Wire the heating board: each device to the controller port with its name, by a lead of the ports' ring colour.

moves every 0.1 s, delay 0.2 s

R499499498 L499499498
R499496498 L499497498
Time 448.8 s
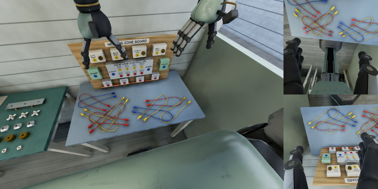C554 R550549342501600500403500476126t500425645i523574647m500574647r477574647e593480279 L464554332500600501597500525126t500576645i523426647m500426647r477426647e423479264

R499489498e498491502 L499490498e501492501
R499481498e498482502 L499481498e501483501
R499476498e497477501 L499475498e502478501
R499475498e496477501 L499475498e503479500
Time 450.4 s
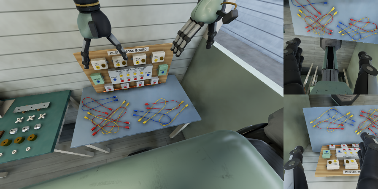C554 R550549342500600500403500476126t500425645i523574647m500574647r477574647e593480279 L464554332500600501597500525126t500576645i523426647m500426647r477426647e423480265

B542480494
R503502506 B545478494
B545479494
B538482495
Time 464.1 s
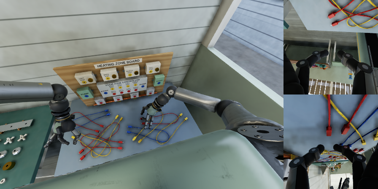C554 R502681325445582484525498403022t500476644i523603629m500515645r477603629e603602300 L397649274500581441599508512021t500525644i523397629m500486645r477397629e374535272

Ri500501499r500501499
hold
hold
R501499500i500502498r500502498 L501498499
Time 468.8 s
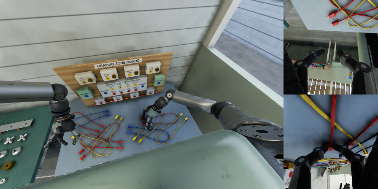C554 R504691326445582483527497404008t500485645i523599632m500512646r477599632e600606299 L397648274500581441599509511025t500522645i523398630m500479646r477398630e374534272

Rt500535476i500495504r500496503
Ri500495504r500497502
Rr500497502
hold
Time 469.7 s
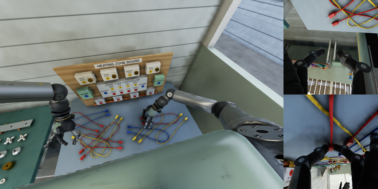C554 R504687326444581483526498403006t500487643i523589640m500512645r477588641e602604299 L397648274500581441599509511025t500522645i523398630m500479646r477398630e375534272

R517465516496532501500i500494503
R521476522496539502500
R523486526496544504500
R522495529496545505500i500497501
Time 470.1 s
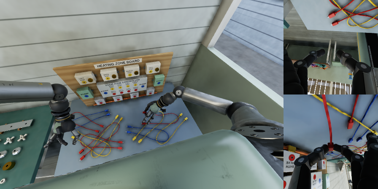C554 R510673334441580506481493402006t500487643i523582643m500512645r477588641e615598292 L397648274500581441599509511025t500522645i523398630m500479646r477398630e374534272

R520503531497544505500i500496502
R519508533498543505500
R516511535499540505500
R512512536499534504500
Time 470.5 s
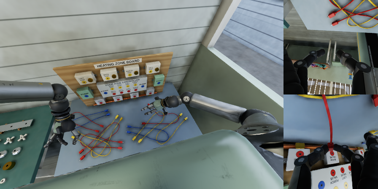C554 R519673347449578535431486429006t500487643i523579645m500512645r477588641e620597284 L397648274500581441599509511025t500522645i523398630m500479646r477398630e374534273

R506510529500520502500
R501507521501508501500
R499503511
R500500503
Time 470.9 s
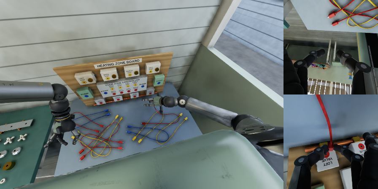C554 R523678361463576553409482463006t500487643i523578645m500512645r477588641e615605282 L397648274500581441599509511025t500522645i523398630m500479646r477398630e374534273

R500499499
hold
hold
hold
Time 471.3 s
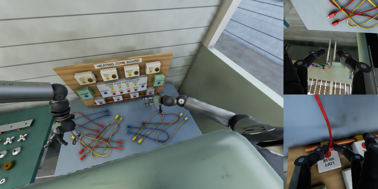C554 R523678363463576554409482463006t500487643i523578645m500512645r477588641e614606283 L397648274500581441599509511025t500522645i523398630m500479646r477398630e374534273

R500499505499501500500
R501498511498501500500
R500498514
R500498516499501499500
R499498515
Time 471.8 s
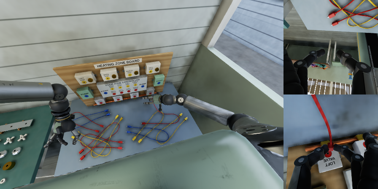C554 R523678366464577553408482464006t500487643i523578645m500512645r477588641e612607284 L397648274500581441599509511025t500522645i523398630m500479646r477398630e374534273

R498498512499500500500
R499499507
R499499505
R499500504
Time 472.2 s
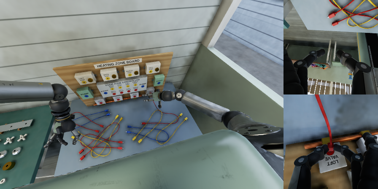C554 R523678372465578552408482465006t500487643i523578645m500512645r477588641e609608288 L397648274500581441599509511025t500522645i523398630m500479646r477398630e374534272

R498499505
R498499507
R497499509
R497499510
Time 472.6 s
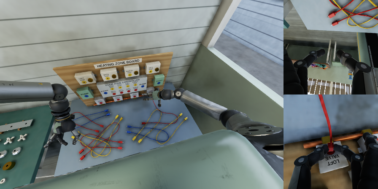C554 R522678374465578551408482465006t500488643i523578645m500512645r477588641e607608289 L397648274500581441599509511025t500522645i523398630m500479646r477398630e374534273

R497499511
R497500508
hold
hold
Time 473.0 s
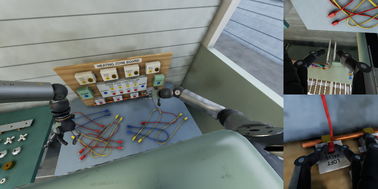C554 R522678377465578551408482465006t500488642i523578645m500512645r477588641e605608291 L397648275500581441599509511025t500522645i523398630m500479646r477398630e374535274

hold
R499500504
R500499500
R500499498
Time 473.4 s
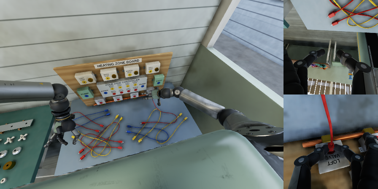C554 R522678377465578551408482465006t500488642i523578645m500512645r477588641e606608291 L397648275500581441599509511025t500522645i523398630m500479646r477398630e374535274

R500499496
R500499496
hold
hold
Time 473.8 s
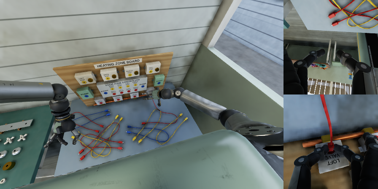C554 R522678375465578552408482465006t500488643i523578645m500512645r477588641e607608289 L397648274500581441599509511025t500522645i523398630m500479646r477398630e374534272

R500499498t500519491m500470483
Rt500501500m500499500
Rt500499500m500500501
R500500499m500500499
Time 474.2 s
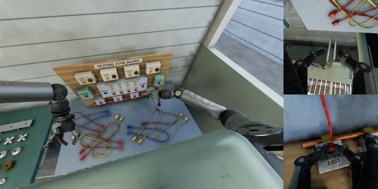C554 R522678375465578552408482465007t500487643i523578645m500512646r477588641e607608289 L397648274500581441599509511025t500522645i523398630m500479646r477398630e374534272

Rt500500499m500499499
Rt500500499m500500499
Rt500496500i500502499m500504500r500501499
Rt500493501i500513493m500506500r500508494
Rt500491501i500514492m500506500r500511492
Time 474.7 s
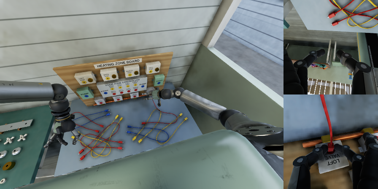C554 R522678375465578552408482465012t500485643i523578645m500515646r477587641e607608289 L397648274500581441599509511025t500522645i523398630m500479646r477398630e374534272

Rt500495501i500514492m500503500r500511492
R501497496t500498501i500513491r500508493 L501500501500499500500
R503492490i500511492 L503500507500495500500
R507486482500497500500r500503497 L506501513500487500500
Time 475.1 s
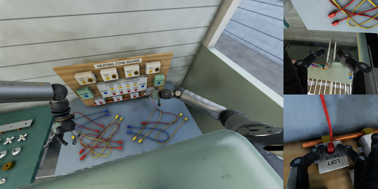C554 R522677375465578552408482465025t500478644i523595635m500520646r477600632e607608289 L397649274500581441599509512025t500522645i523398630m500479646r477398630e374535273

R513480471500492500500r500502498 L509502519501475499500e488518490
R519477463500483499500i500502498 L510504523501465499500e482524482
R521477462501473499500 L510505525501459499500e481520478
R522479465501466499500r500505496 L511505527501457499500e479525472
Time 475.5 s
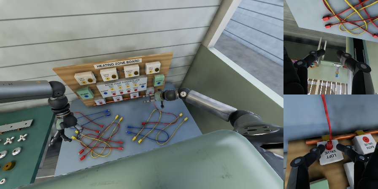C554 R526671365460578548412482457025t500478645i523601630m500520646r477598633e614603286 L400650281516581444592508538025t500522645i523398630m500479646r477398630e372538271

R523482468501462498500 L512506529502456499500e477527465
R523484471500460498500r500504496 L513508530502455499500
R523486473500460499500r500503497 L515509532502456500500
R522487475501460500500r500503497 L517511534502457500500
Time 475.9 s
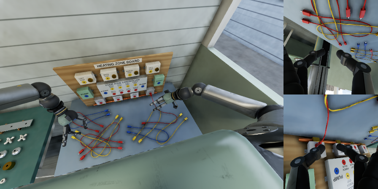C554 R537662349442579520449484415025t500478645i523602629m500520646r477600631e628583283 L407652296550581471543506590025t500522645i523398630m500479646r477398630e361551255

R522488476501459500500 L519514537503458500500
R521489478501459499500 L521518542502465500500
R519490479501460499500e483499529 L524526549502479500500
R517491482501463500500r500504496e483493530 L524532546501490500500
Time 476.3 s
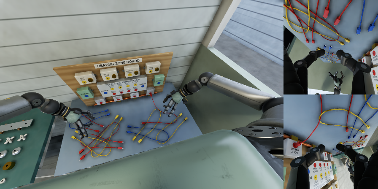C554 R546657339441579485506486401025t500478645i523602629m500520646r477600632e627579290 L414659314557582505485504599025t500522645i523398630m500479646r477398630e358560246

R514493487501468500500e484491528 L518532533
R511494487501472500500e485487527 L513531522
R509494486501474500500e486479526 L509528515
R509493486501474500500e484473529 L506521508
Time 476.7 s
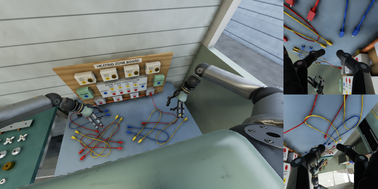C554 R552654332452580463547487413025t500478645i523602629m500520646r477600631e623576296 L421671328557581511476504597025t500522645i523398630m500479646r477398630e364567257

R510494487501474499500e483471527 L503516502
R511495487501473499500e481472526 L500512501
R512495485501467500500e475469529 L500507500
R513495484501462500500e470467530
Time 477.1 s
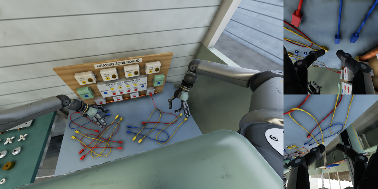C554 R558652326472580447580489442025t500478645i523602629m500520646r477600631e616562309 L423680332557581511477503597025t500522645i523398630m500479646r477398630e370574264

R514494484501459500500e469470528
R513495484501459500500e466472523
R510496486500462500500e465468522
R508497488500466501500e465470518
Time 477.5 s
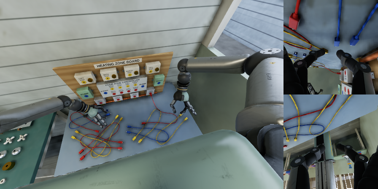C554 R564649319506581441599491497025t500478645i523602629m500520646r477600631e604548320 L423681332557582511477503597025t500522645i523398630m500479646r477398630e370574264

R505498493500475500500e472481513
R503499496500484500500
R501499498500493500500
hold
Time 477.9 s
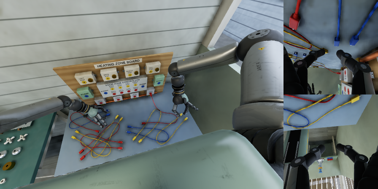C554 R567649317527581447593491535025t500478645i523602629m500520646r477600631e593540325 L423681332557581511476503597025t500522645i523398630m500479646r477398630e370574264

L501499499
hold
hold
L500501501499501500500
L500503503498502500500
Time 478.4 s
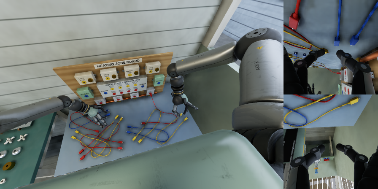C554 R567649317528581448593491536025t500478645i523602629m500520646r477600631e593540325 L423681332557582511476503597025t500522645i523398630m500479646r477398630e370574264

L500503504498502499500
L500503504498502499500
L500503503498502499500
L500503502
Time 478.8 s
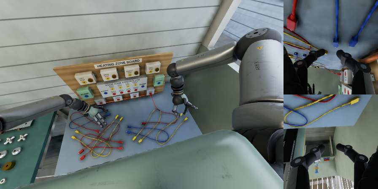C554 R567649317528581448593491536025t500478645i523602629m500520646r477600631e593540325 L423683334558581508479506598025t500522645i523398630m500479646r477398630e373575268

L500504501498501500500
L501505501
L500505502499501500500
L500505500
